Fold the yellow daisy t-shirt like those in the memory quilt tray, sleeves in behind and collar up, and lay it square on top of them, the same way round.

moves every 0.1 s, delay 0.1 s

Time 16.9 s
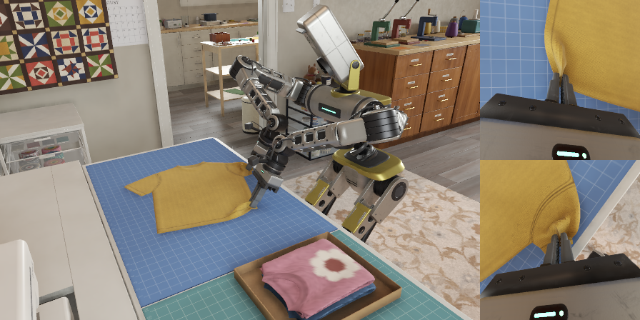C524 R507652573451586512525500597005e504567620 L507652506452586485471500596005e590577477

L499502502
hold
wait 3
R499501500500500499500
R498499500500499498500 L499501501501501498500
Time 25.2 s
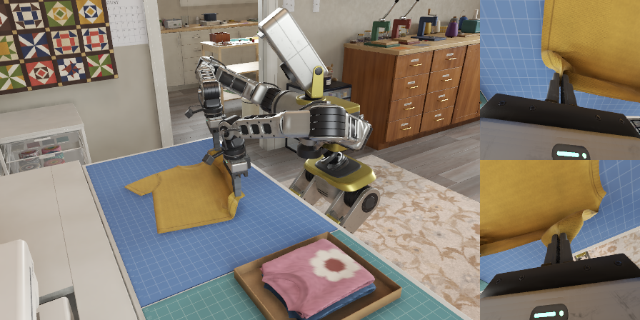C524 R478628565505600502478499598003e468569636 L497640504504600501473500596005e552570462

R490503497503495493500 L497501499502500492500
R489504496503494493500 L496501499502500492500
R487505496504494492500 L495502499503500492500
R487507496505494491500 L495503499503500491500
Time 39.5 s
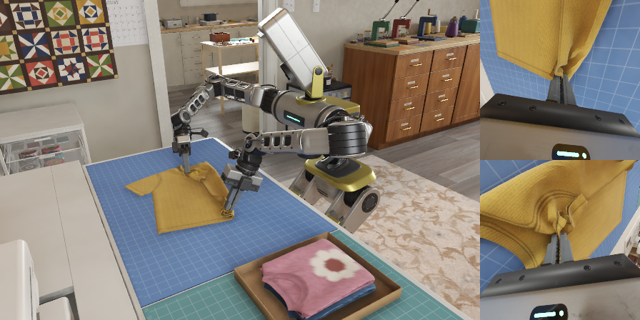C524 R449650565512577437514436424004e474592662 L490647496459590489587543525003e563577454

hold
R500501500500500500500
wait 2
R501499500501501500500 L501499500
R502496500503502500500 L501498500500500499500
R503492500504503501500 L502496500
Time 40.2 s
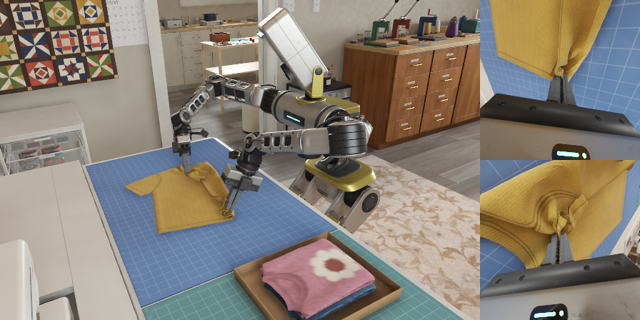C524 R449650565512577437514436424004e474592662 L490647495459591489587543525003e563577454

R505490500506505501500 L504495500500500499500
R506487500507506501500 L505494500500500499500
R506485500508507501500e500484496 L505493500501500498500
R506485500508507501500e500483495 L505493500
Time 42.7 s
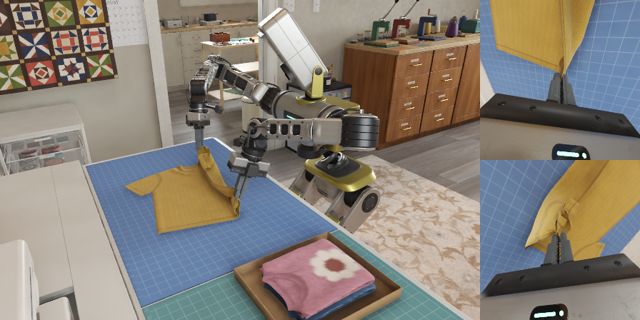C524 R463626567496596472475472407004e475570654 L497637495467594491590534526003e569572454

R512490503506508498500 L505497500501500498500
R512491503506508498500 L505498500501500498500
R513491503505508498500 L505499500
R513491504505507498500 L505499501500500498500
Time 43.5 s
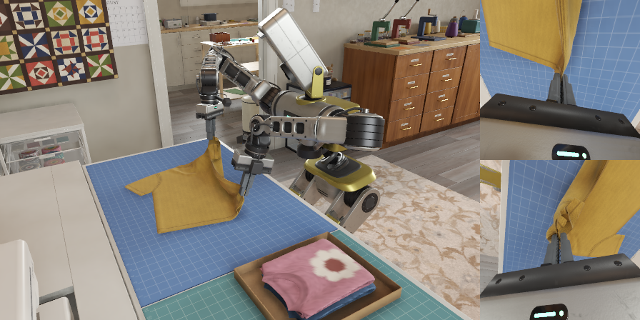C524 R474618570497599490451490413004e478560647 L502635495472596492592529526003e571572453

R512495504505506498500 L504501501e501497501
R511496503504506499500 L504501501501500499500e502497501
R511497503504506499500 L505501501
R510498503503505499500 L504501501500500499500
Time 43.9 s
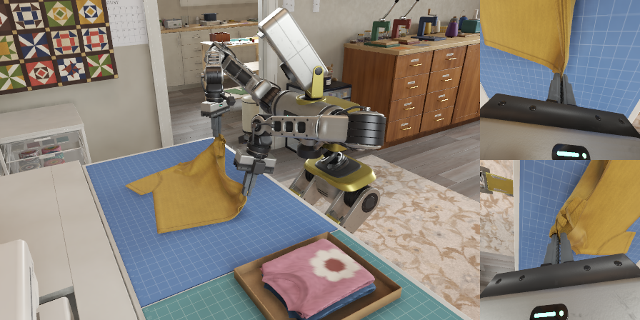C524 R479616571499600497443497418004e479556645 L504635496474596493593527526003e572571453

R508498502503504499500 L503501501500500499500
hold
R501499500
hold
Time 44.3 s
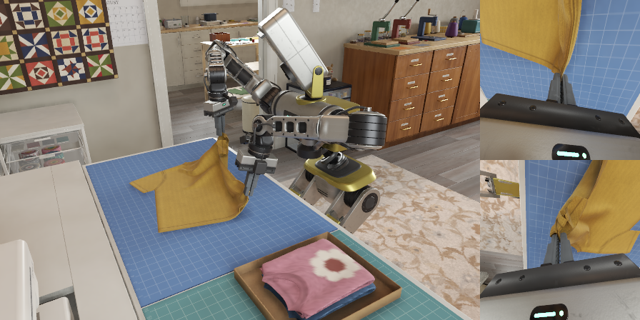C524 R482616572500600500439500420004e480554643 L505636496475596493593526526003e573571453

R500500500
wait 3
R502502502
R505503504500501499500
R506504506501501499500 L501500500
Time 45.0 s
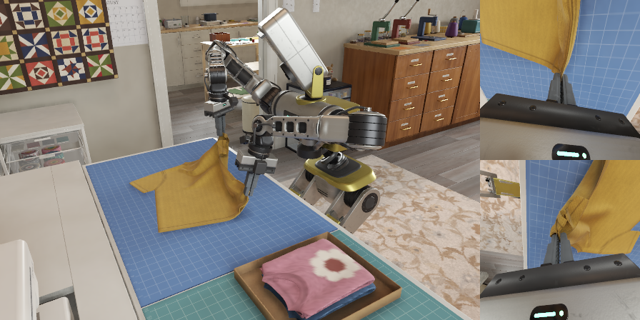C524 R483616572500600500440500420004e480554644 L505636496475596493593526526003e573571453

R506505507 L501501500
R507506507
R507507507501500499500 L501501500
R507507507501501499500e502499503
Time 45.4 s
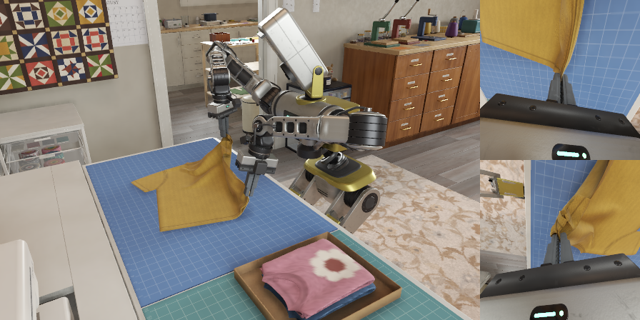C524 R486619575501600501439502421004e480555646 L505636496475596493593526526003e573571453

R507508507501501499500 L501501500
R508508507501500499500 L502501500
R507509508502501499500 L501502500
R506510507502501499500 L501501500
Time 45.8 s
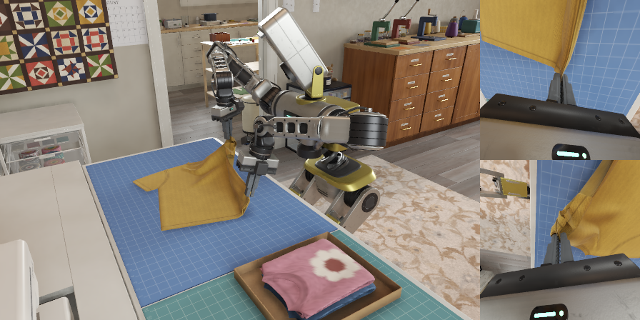C524 R489622578502600503438504421004e480555647 L506636496474596493593526526003e573572453

R506510506 L501501500
R505510506501500499500 L501501500
R505510506501501499500 L502501500
R504510505501501499500 L501501500
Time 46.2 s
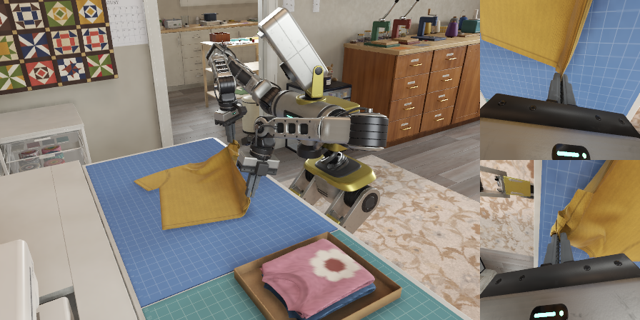C524 R492627581504600505438506422004e480557648 L506637496474596493593527526003e573572453

R503509505 L501501500
R502509504501500499500
R503508504 L501501500
R502507503e501499499
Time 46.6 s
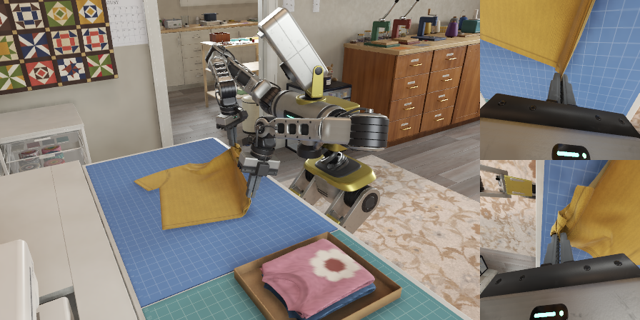C524 R493631583505600506437508423004e479559649 L506637496474596493593527526003e574572453

R501506502501501500500
R501504501
hold
hold
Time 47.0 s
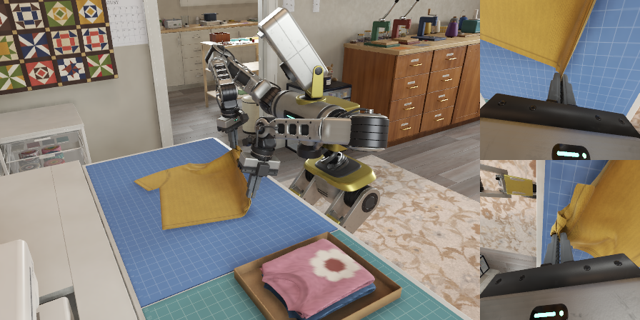C524 R494633584505600507437509423004e479559648 L506637496475596493593526526003e574572453

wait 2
R499499501
R499500502
R500500504
R500500505e498509507
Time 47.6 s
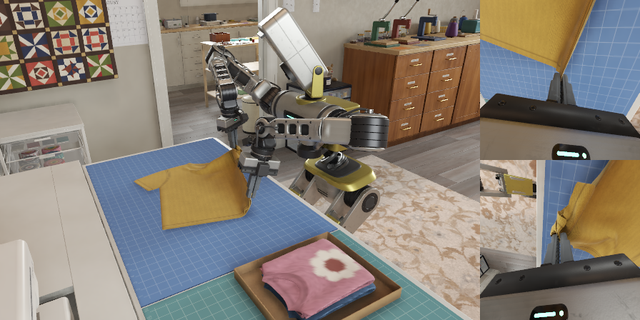C524 R494633584505600507437509423004e479559649 L506637496475596493593526526003e574572453

R499500506e497512508
R499500506e498510508
R499500505
R499500505
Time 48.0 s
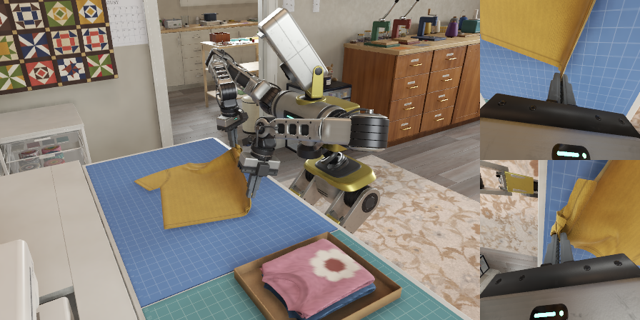C524 R493633587505600507437509423004e478563652 L507637496475596493593526526003e574572453

R500500504
R500500503
hold
hold
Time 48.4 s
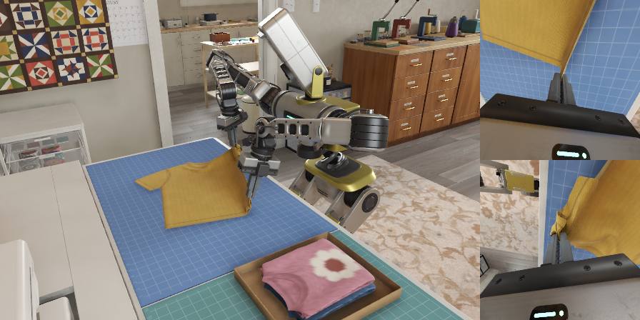C524 R493633588505600507437509423004e479564654 L506637496474596493593526526003e574572453

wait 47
R500500501
R499500502
R499499503
R499499504
R499500505500500500490
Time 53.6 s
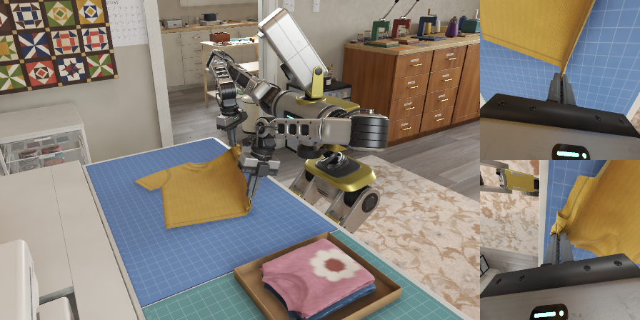C524 R493633589505600507437509423004e479565655 L506637496475596493593526526003e574572453

R499500505
R499499505
R498499505
R498500504
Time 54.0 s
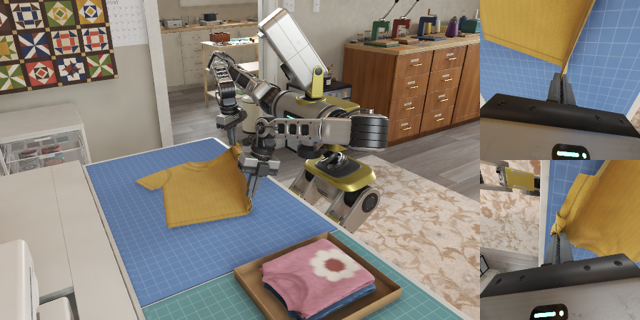C524 R493633591505600506437508423004e480567658 L506637496474596493593526526003e574572453

R499500503
hold
hold
hold
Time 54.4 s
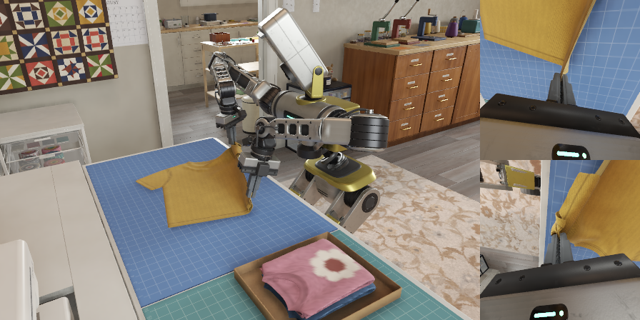C524 R492633592505600506437508423004e480568659 L506637496474596493593526526003e574572453

R499500499502500499500 L500500500500500498500
R498500498 L500500500501500496500
R498501497503501498500 L499501500501500494500
R498501496503501498500 L499501501501500494500
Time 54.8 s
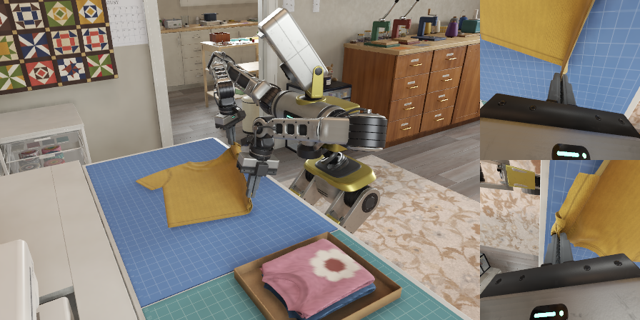C524 R492633591506599508437510423004e479567658 L506637496478597494594522527003e573572453

R497501495503501498500 L499501501502500494500
R496501495503501498500 L499501500502500493500
R495501495503501497500 L498502500502500493500
R495501495503502497500 L497502501502501493500
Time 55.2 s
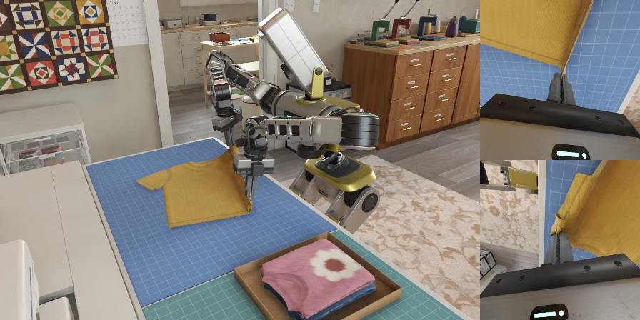C524 R490633589510599512436516425004e477565653 L506638497488599497596512527003e569572454

R495502495503502497500 L498502501502501492500
R494502495503501498500 L498502501502500491500
R493502495503501498500 L497503501502500491500
R493503495503502497500e497496488 L496503501503500492500
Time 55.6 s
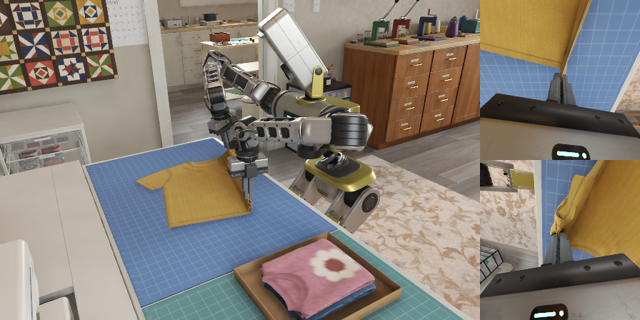C524 R488634587515598516435522427004e475565649 L505639497501600500596499527003e563572456

R493503495504502497500 L496503501503500492500
R492503494504501497500 L496504501502501491500
R491504495503501497500 L496504500502501491500e484501507
R491504495503502497500e492508491 L496504500503500491500e484502507
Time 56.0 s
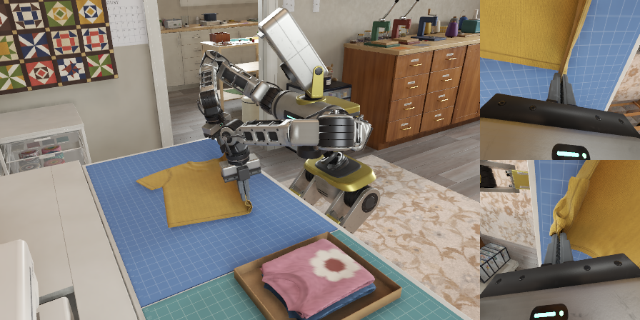C524 R484635584520596521435529430004e473564643 L503641498514599503596485525003e556574458

R492505495503502497500e491511491 L496504500503500491500e484505507
R491505496503501497500e492509490 L495505500503500491500e484506508
R491505496504501497500 L496505500503500491500
R491506496504502497500 L496505500502500491500
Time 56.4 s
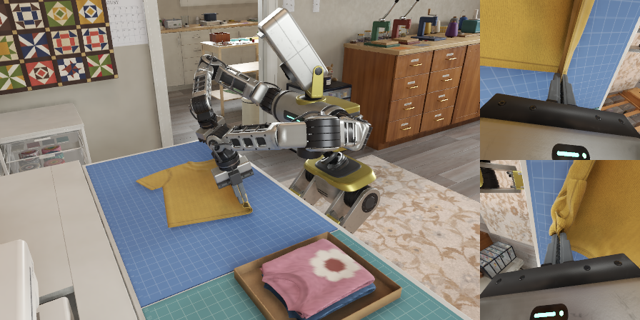C524 R480637583525593525435536433004e470567639 L501642498528596508592471525003e549575461

R491506496503502497500 L496506500502501491500
R492506497503501497500 L495505500503501491500
R492506497503501497500 L495505499503500491500
R492506497503501498500 L496505499502500492500
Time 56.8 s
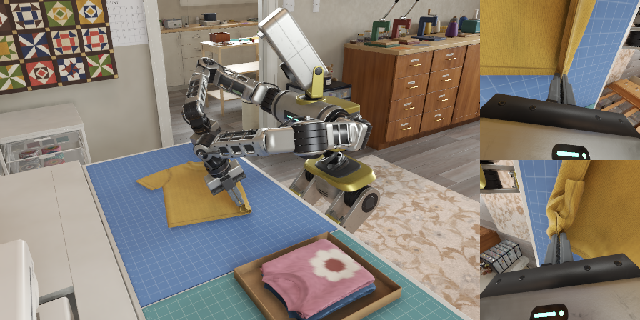C524 R476640581531591529436542436004e467569634 L499645498542590511587457522003e542579465

R492507497503501498500 L497505499502500493500
R493506497503502497500 L497505499502500493500
R494506498503502497500 L496505500502500493500
R494506498503501498500 L497505500502500493500
